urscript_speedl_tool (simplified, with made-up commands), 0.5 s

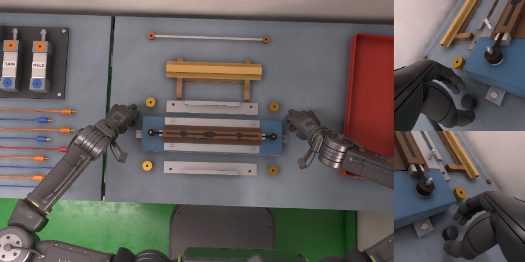R 278 1214 143, 0 100 0, -47 0 88, 35, tips 13 16 104, 20 63 105, 5 63 105, -8 34 55, -18 33 50. L -199 1213 159, 0 100 0, -53 0 -85, 34, tips 13 -16 104, 20 -62 105, 6 -63 105, -8 -34 56, -18 -33 50. Base. Camera 1240, 0 99 11, 100 0 0

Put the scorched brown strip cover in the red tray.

right: speedl(in_tool([0.138, 0.057, -0.102, 0.00, 0.00, 0.32]), a=5)
right: rq_move(145)
right: set_thumb([0.000, 0.000, 0.000])
right: set_index([0.000, 0.000, 0.000])
right: set_middle([0.000, 0.000, 0.000])
right: set_ring([0.000, 0.000, 0.000])
right: set_little([0.000, 0.000, 0.000])
left: speedl(in_tool([0.114, -0.010, -0.106, 0.00, 0.00, -0.13]), a=5)
left: rq_move(154)
left: set_thumb([0.000, 0.002, 0.000])
left: set_index([0.000, 0.000, 0.000])
left: set_middle([0.000, 0.000, 0.000])
left: set_ring([-0.002, 0.000, 0.002])
left: set_little([0.000, 0.000, 0.001])
set_base([0.000, 0.000, 0.000])
